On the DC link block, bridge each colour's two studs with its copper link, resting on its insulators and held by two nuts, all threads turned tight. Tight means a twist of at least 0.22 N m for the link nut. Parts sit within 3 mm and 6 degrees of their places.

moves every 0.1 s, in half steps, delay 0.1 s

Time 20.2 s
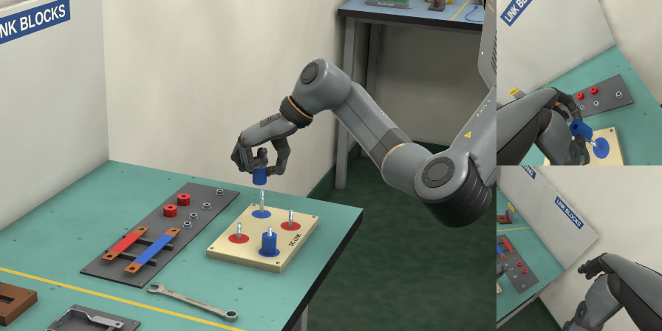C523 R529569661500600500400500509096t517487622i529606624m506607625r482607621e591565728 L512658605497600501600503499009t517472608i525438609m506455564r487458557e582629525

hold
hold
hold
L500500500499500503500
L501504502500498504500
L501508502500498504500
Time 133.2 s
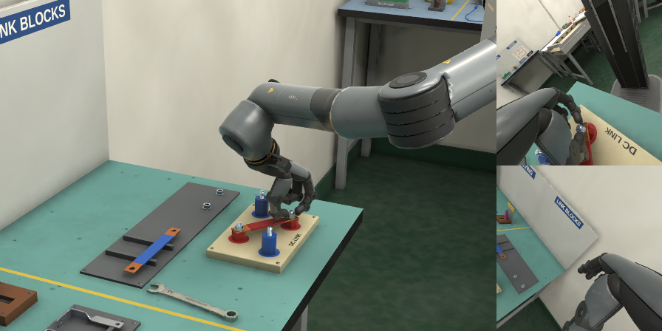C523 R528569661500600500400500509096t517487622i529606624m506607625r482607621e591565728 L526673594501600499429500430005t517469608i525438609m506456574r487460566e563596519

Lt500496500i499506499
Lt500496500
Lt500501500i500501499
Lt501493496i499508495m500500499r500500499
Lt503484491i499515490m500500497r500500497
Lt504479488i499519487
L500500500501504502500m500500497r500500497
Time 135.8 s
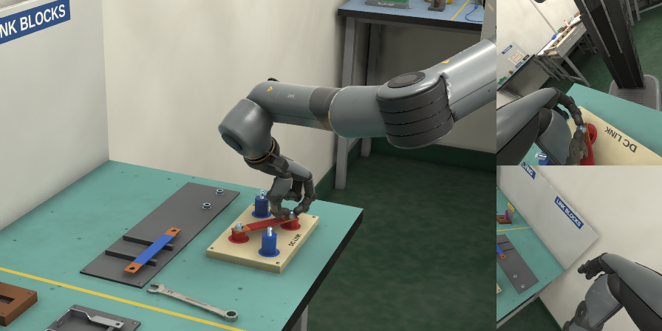C523 R528569661500600500400500509096t517487622i529606624m506607625r482607621e591565728 L527673594501600499425500434000t517466608i525443610m506455563r487458557e563596520

L502502499500504500500
L502502499501506502500
L502504499500506500500
L502506499500508500500
L502506499500508500500
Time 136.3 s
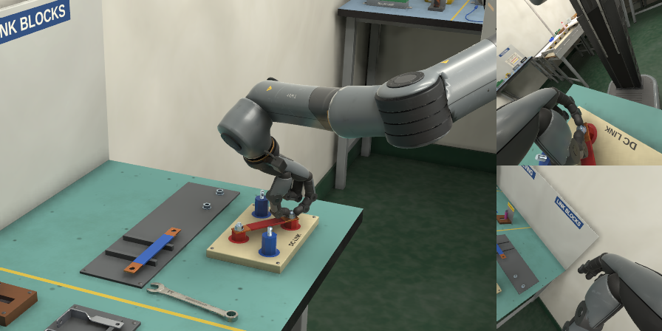C523 R528569661500600500400500509096t517487622i529606624m506607625r482607621e591565728 L527673594500600500423500437000t517466608i525443610m506455563r487458557e562596521

L502508499500506500500
L502508499500504500500
L502508499500504500500
hold
hold
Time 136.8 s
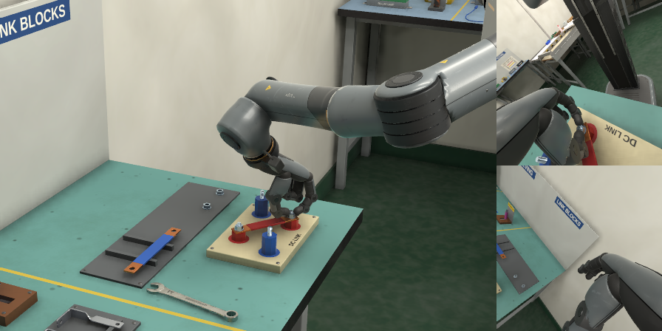C523 R529569661500600500400500509096t517487622i529606624m506607625r482607621e591565728 L527673594500600500420500440000t518466608i525443609m506455563r487458557e562597522

L502508499499504498500
hold
L502508499500504500500
hold
L502508499500504500500
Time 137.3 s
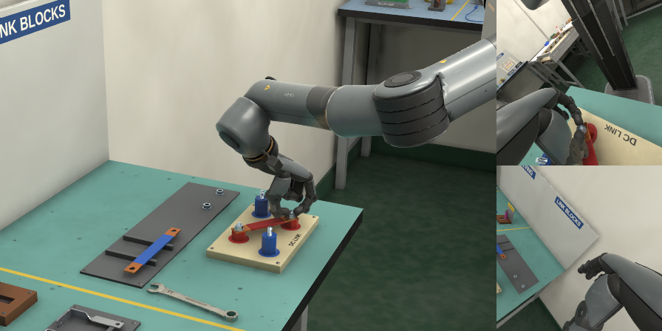C523 R529569661500600500400500509096t517487622i529606624m506607625r482607621e591565728 L527673594500600500419500442000t518466608i525443609m506455563r487458557e562597522

hold
hold
L502508499500504500500
hold
hold
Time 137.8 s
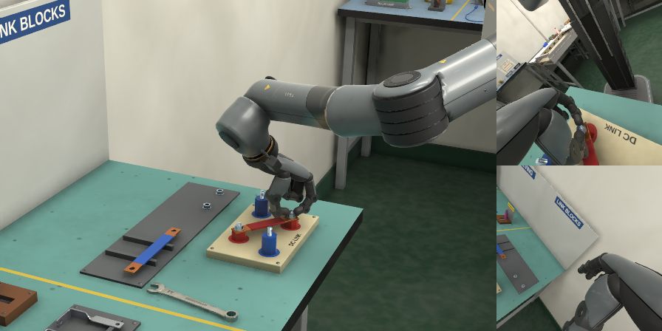C523 R529569661500600500400500509096t517487622i529606624m506607625r482607621e591565728 L527673594500600500418500443001t518466608i525443610m506455563r487458557e561597523

L502508499500504500500
hold
L502508499499504498500
hold
L502508499500504500500
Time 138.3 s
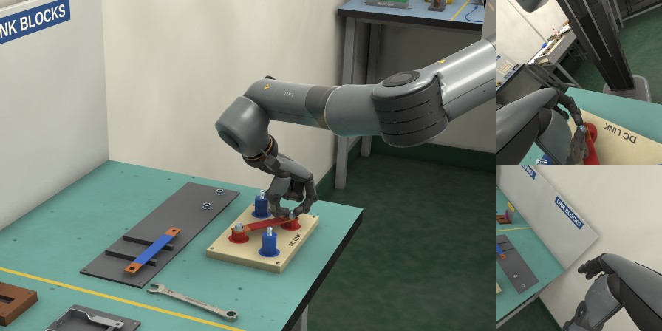C523 R529569661500600500400500509096t517487622i529606624m506607625r482607621e591565728 L527673594500600499417500444001t518466608i525443610m506455563r487458557e561597523

hold
hold
L500500500500500500500
hold
hold
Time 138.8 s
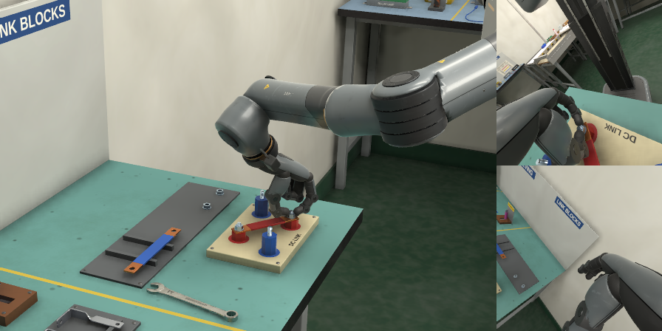C523 R528569661500600500400500509096t517487622i529606624m506607625r482607621e591565728 L527673594500600500417500444000t518466608i525443610m506455563r487458557e561597523

hold
Lt501482490i499517488r500499500
Lt500493497i499507496r500499500
Lt500501500i500499500r500501500
Lr500501500
Lt500502500i500498500
Lt500503500i500497500
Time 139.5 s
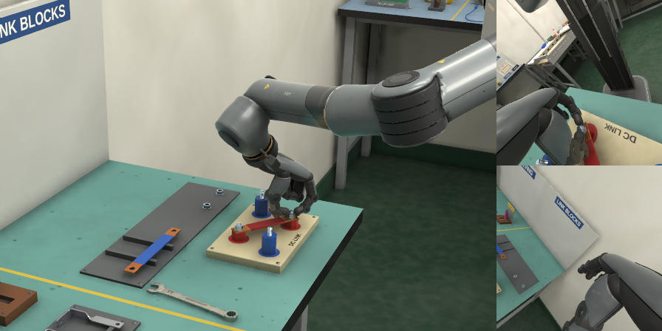C523 R528569661500600500400500509096t517487622i529606624m506607625r482607621e591565728 L527673594500600500417500445003t518468608i525441610m506455563r487458557e561597523

Lt500503500i500497500
Lt500503500
Lt499500500m500501504r500501504
Lm500500506r500501505
Li500500499m500499507r500500507
Lm500500506r500501506
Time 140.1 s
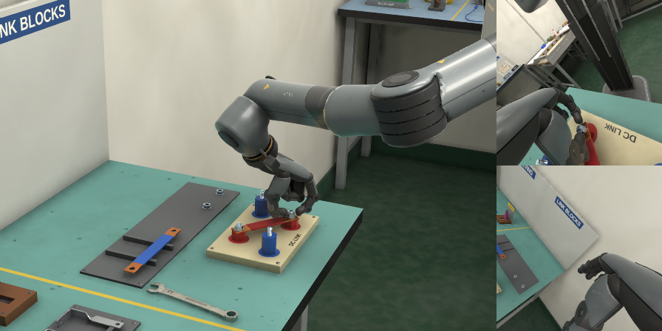C523 R528569661500600500400500509096t517487622i529606624m506607625r482607621e591565728 L527673594500600500417500445006t517469608i525438610m506455569r487459561e561597523

Lm500500505r500501505
L500500500500496500500t500502500i500498500m500501504
L499502498500460500500t500505500i500495500
L501502497499420498500
L500502496500398500500e550482426
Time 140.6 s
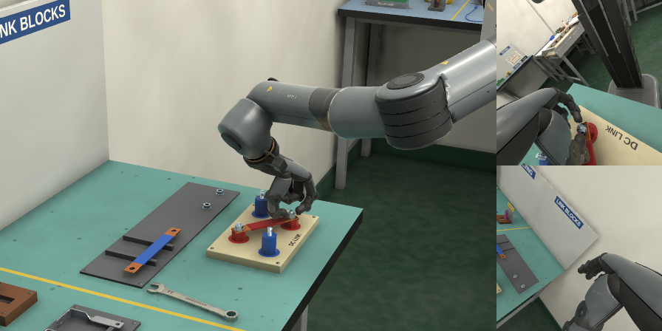C523 R528569661500600499400500509096t517487622i529606624m506607625r482607621e591565728 L526673594500600499436499423011t517473608i526435609m506456574r487460566e565597517

L498500494501394502500
L498500494503402501500
L499500498502412499500
L500496500502428499500e538498466
L500484500503460501500
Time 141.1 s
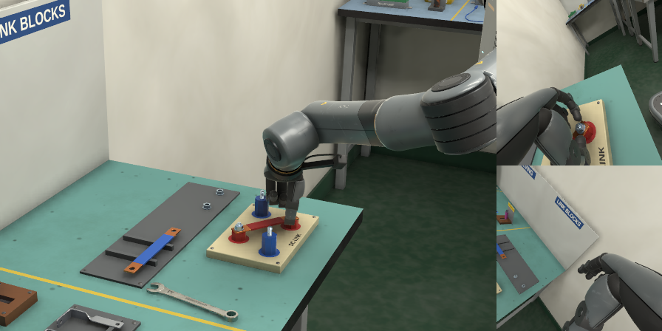C523 R529569661500600500400500509096t517487622i529606624m506607625r482607621e591565728 L526674593501600499510499401012t517474608i526434609m506456575r487460566e575592505

L491476496501482502500
L465476486501480502500
L443484477500470500500
L427492471500464500500
L417496467500464500500
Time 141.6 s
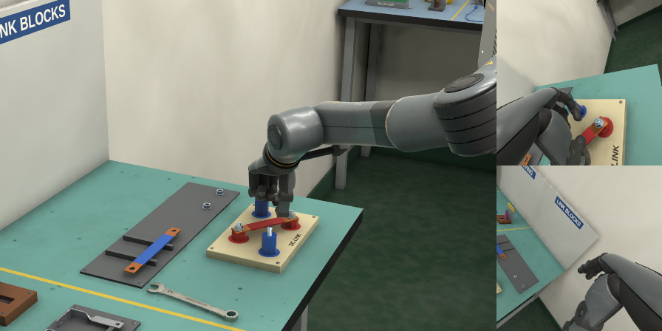C523 R529569661500600500400500509096t517487622i529606624m506607625r482607621e591565728 L517669590501600499537499407012t517474608i526434609m506456575r487460566e579591502

L415500464500464500500
L413500463501462502500
L414500465499462503500
L415500464498462501500
L414500465498464501500
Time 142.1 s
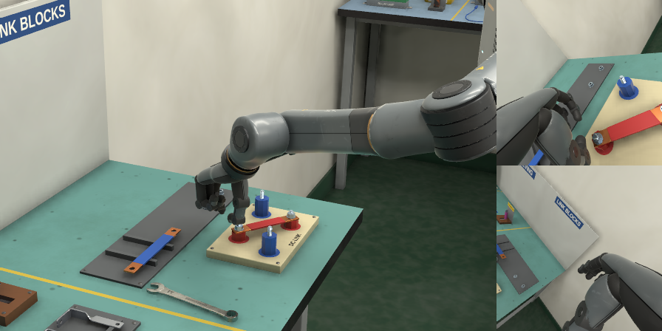C523 R528569661500600500400500509096t517487622i529606624m506607625r482607621e591565728 L494669580501600500567499426012t517474608i526434609m506456575r487460566e575594505

L414500465499464503500
L414500465501464502500
L418502464500464500500
L429508470498462501500
L446516478498462501500
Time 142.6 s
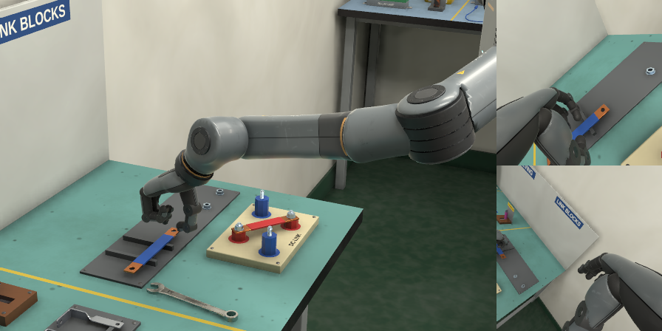C523 R528569661500600500400500509096t517487622i529606624m506607625r482607621e591565728 L469669570501600501590499456012t517474608i526434609m506456575r487460566e567600516

L469522489499464503500
L488520496499468503500
L497512499498482501500
L500504500498494501500
hold
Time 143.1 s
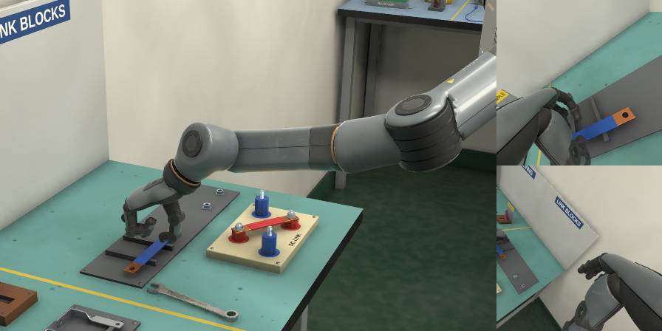C523 R528569661500600500400500509096t517487622i529606624m506607625r482607621e591565728 L465673568500600500598500478012t517474608i526434609m506456575r487460566e566605520

hold
L500512500e497498502
L500524500
L498526501
L500522500
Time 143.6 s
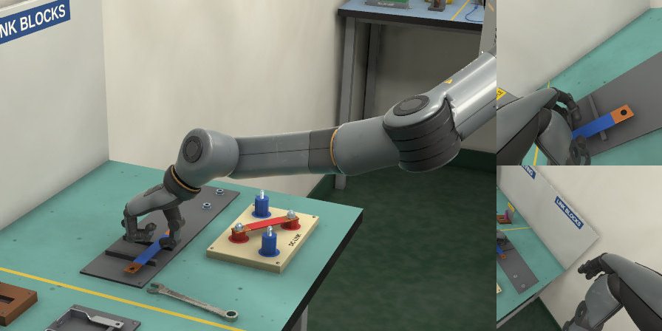C523 R528569661500600500400500509096t517487622i529606624m506607625r482607621e591565728 L465677568500600500597500478012t517474608i526434609m506456575r487460566e566606521

L501512502
hold
L500500500
hold
Lt500497500i500503500
Lt500495500i499505500
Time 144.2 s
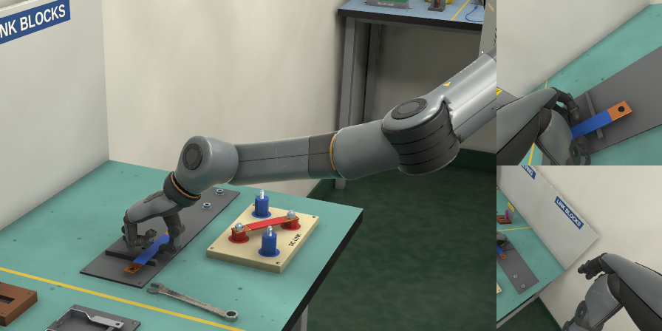C523 R528569661500600500400500509096t517487622i529606624m506607625r482607621e591565728 L465679568500600500597500478012t517474608i526434609m506456575r487460566e566606522

hold
Li499505500
Lt500502499i500501499
Lt501499498i500503498m500500499r500500499
L502498499m500500497r500500497
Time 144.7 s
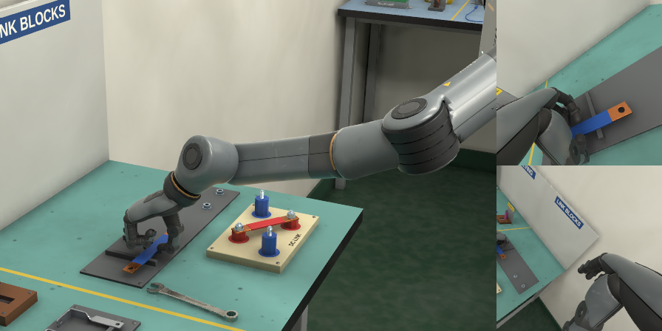C523 R528569661500600500400500509096t517487622i529606624m506607625r482607621e591565728 L465679568500600500597500478008t517471608i525438609m506456575r487460566e566606522

L502488499t501497499i500503499
L500474500500498500500t500497499m500500497r500500497
L501452502500492500500t500496499i500504499m500500497r500500497
L507434503500486500500t500495499i499505498m500500497r500500497
L530430510501482502500t501494498i500506497m500500497r500500497
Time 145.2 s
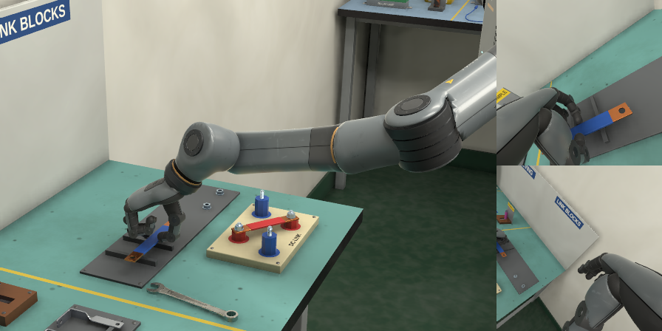C523 R528569661500600500400500509096t517487622i529606624m506607625r482607621e591565728 L465671568500600500598500482007t517471607i525439609m506456570r487460562e566604520

L559440522500482500500t501493498m500500497r500500497
L583464530500482500500m500500497r500499498e529490460
L595488534500482500500m500500497r500499498
L601500535502482499500m500500497
L602502537502482499500
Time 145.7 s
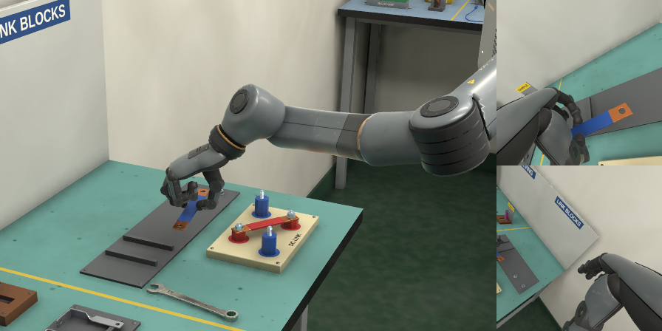C523 R529569661500600500400500509096t517487622i529606624m506607625r482607621e591565728 L484661575498600500600502499006t517470608i525439609m506456565r487459558e573602510

L602502537499482498500m500499498r500499499
L599502537499484498500e517516494
L587504532499484498500e511516498
L571506526499482498500e508522505
L550512518499482498500e503524512
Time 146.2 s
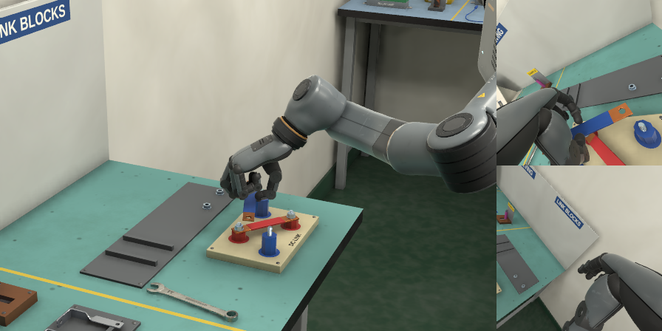C523 R529569661500600500400500509096t517487622i529606624m506607625r482607621e591565728 L509661584497600500599503516007t517470608i525439609m506455563r487458557e579606507

L528512511500484500500e500520514
L512510504502490499500e498510508
L504504502
hold
hold
L500502500
